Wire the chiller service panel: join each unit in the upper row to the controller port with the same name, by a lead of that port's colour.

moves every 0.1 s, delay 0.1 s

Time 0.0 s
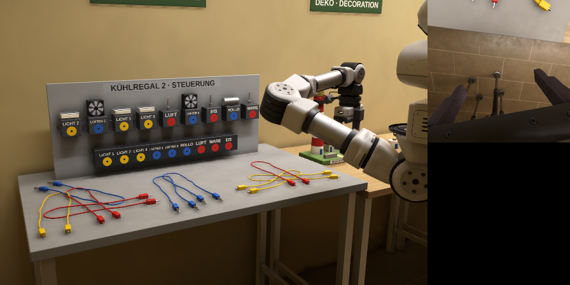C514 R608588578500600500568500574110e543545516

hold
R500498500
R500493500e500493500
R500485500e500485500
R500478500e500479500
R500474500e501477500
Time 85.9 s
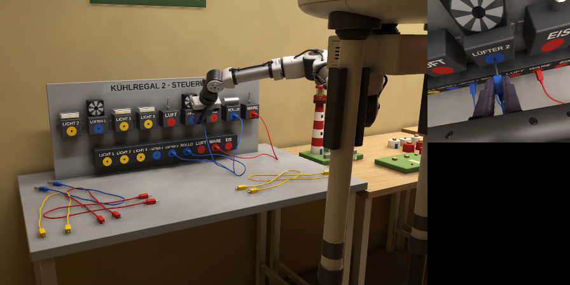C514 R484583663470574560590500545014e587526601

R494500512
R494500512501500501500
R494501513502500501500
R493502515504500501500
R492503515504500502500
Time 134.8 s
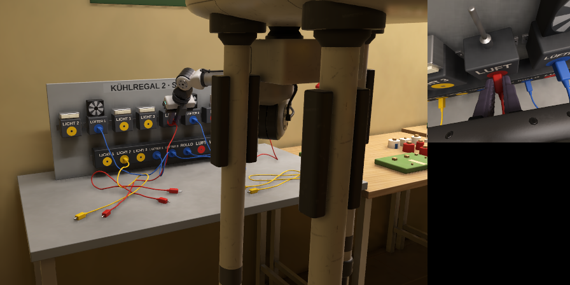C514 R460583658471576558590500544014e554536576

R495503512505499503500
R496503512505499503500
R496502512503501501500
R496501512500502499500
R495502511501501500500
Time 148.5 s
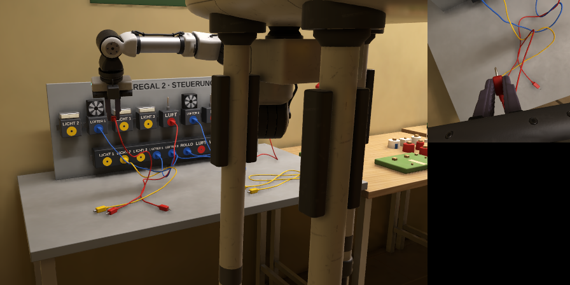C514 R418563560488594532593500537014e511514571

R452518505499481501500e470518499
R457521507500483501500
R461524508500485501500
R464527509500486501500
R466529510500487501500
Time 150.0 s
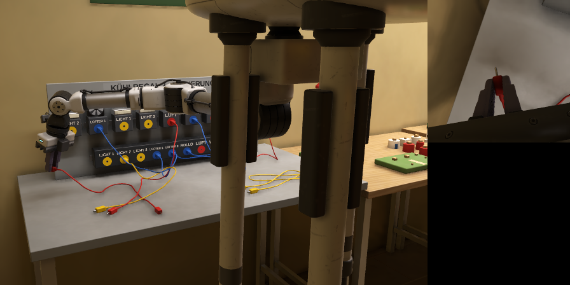C514 R366608576471594516549500587014e475547562

R479531511500493501500
R485529509500495501500
R491525506
R496523503501499500500
R499521501
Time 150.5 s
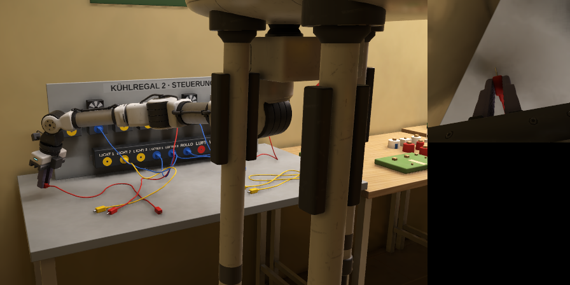C514 R357624580469594514540500592014e463558550

R500518500500500500514
R500512501
hold
hold
hold
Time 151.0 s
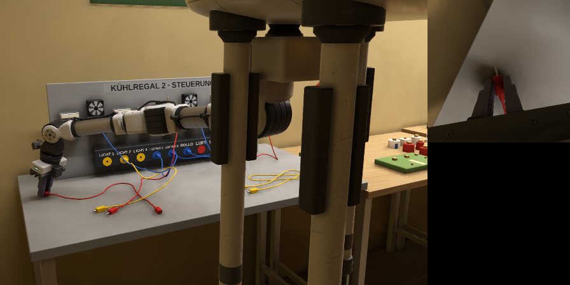C514 R357629580469594514540500592023e462561548

hold
R500498500
R500487500
R500476500
R500473500
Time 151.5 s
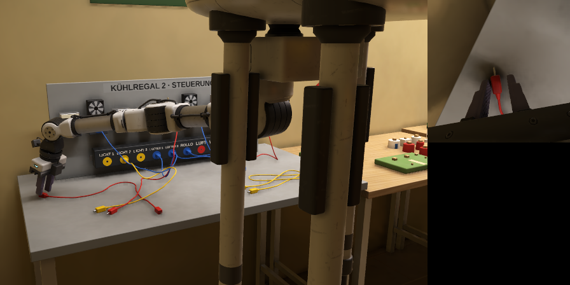C514 R357625580469594514540500592028e462560549

R501478500
R500487500
R500495500
hold
hold
R512495498501498502500
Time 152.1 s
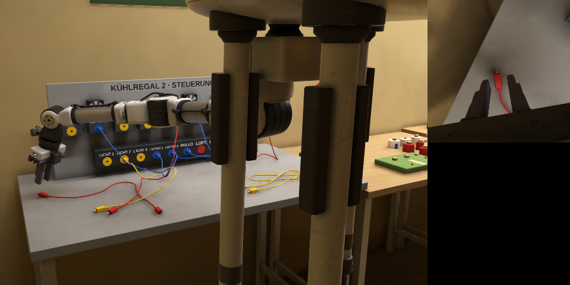C514 R357618580469594514540500592028e463556551

R525490496501497504500
R538485495502496506500
R545482491502495507500e561492542
R550480490502494507500e566490537
R552480490502494507500e567492530
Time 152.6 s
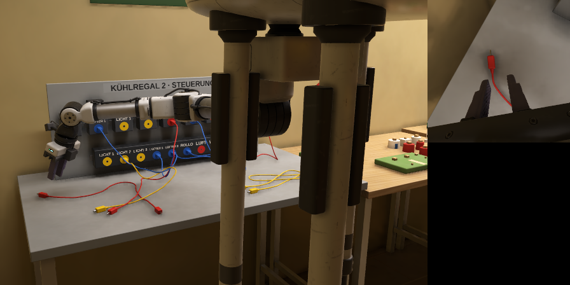C514 R371612577461591515535500594028e484554568

R553481490502494507500e565495523
R553480491502493507500e565495518
R554482492501493507500e565498512
R555485494501493507500e568499507
R554485497501493506500
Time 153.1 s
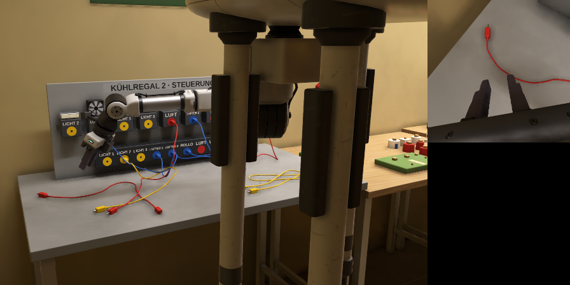C514 R399603572448584513524499597028e519551579

R555489498500493505500
R556491501500492505500e568505490
R556493503500492504500e568504486
R556495505500492503500e566505480
R556499507500492503500e563507475
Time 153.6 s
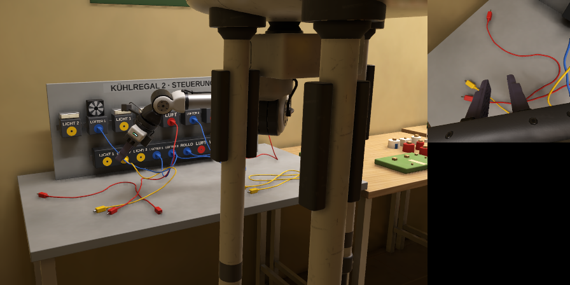C514 R428597572438578507511500599028e554552577

R555499510500491502500
R555504511499491501500
R554503514500492501500
R554506515500492501500e541512466
R554506515500491500500e536510467
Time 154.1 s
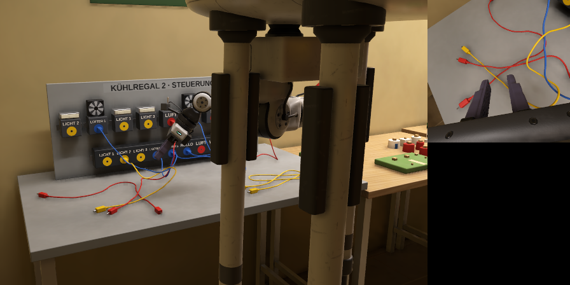C514 R460598579435576497495499600028e588559558

R553507516500491500500e531511468
R553507516500491500500
R554507516500492500500
R554507516500492499500e518507475
R554507516500491499500e514505479
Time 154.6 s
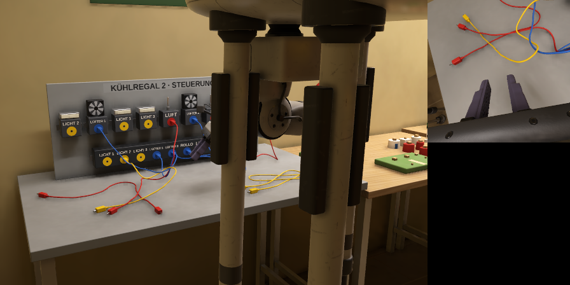C514 R489602587436576487480500598028e601565542

R554507516500491500500e511504482
R554507516500492500500e509505484
R554508516501492500500e507501488
R553509515501492500500e505499492
R548513513500492499500
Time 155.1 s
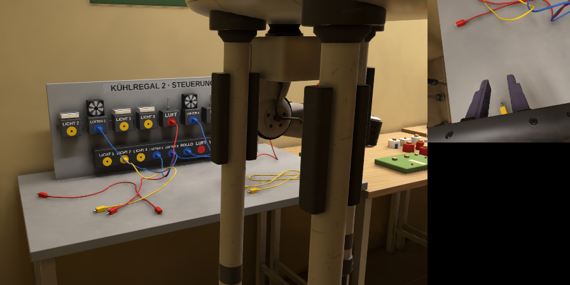C514 R515605594439576479466500594028e606567535

R539517511500493499500
R519520504500495499500
R500520498
R493513497
R496505499500500500500
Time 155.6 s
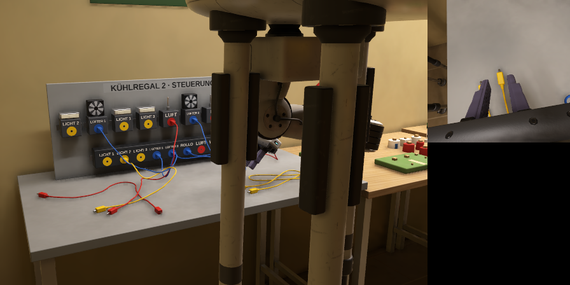C514 R530614597442577472457500590028e605571533

hold
hold
R496510497e500502499
R492521494e499507498
R491527494e498511497
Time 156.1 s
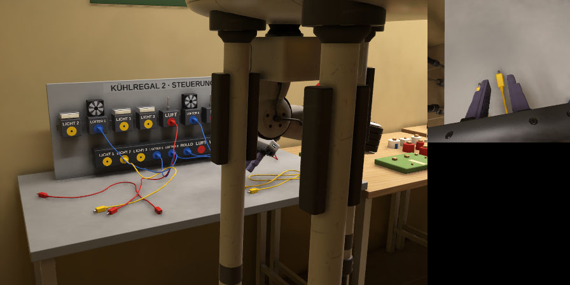C514 R529618597442577472457500590028e605572533

R492526495
R496524497
R498519499
R500512500
R500504500
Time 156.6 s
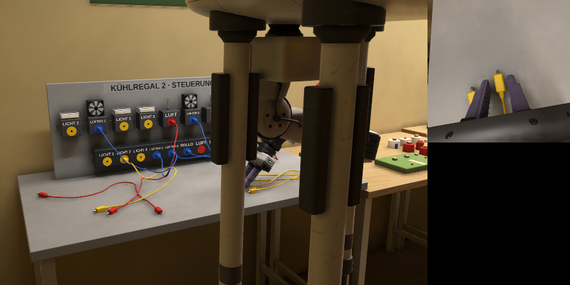C514 R526630595442576472457500590028e603578532

hold
R500499500500500500472
hold
hold
hold
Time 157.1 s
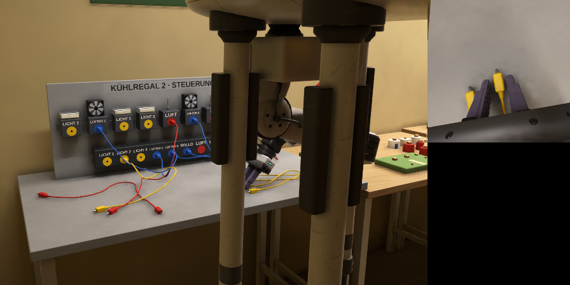C514 R526630595442576472457500590014e603578532

hold
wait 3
R500488500
R497476501500502500500e504488501
R487468501500506500500e505485501
R474468502500512500500
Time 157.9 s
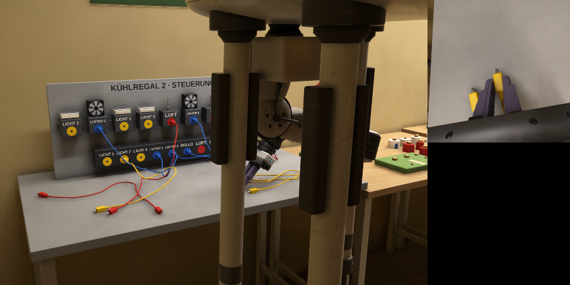C514 R526625595442577473458500591014e604576532

R462474504500517500500
R453480505500521501500e498495506
R449483505499523501500e497492510
R449483505499524501500
R449484505500524500500
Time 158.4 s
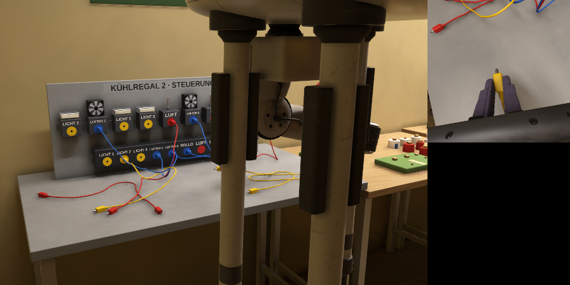C514 R505612597436576492488500599014e604571535

R449484505500524500500
R449485506500524500500
R450485507500524501500
R450486508500524501500
R450488511500525500500
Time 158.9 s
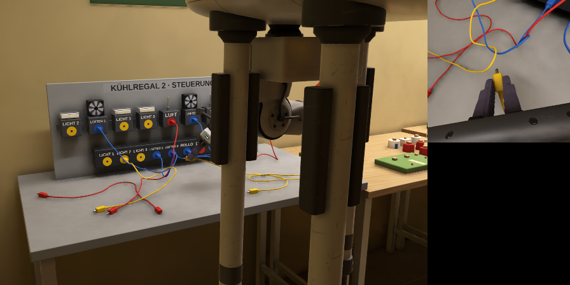C514 R476603601439576522535500594014e592561553

R451493515500526500500
R453497519501527500500
R457504526501527500500
R462512532500527500500e440509528
R469520536500523500500e446510520
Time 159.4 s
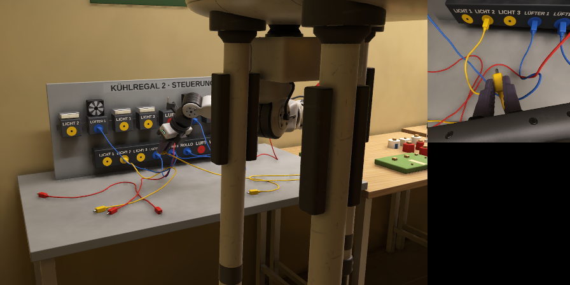C514 R450601610455575548573500568014e563563572

R475523538501519500500e454511513
R481521536500514500500e463511508
R484518532500510500500e469507506
R486514531500506500500e475504504
R487512530e478503503
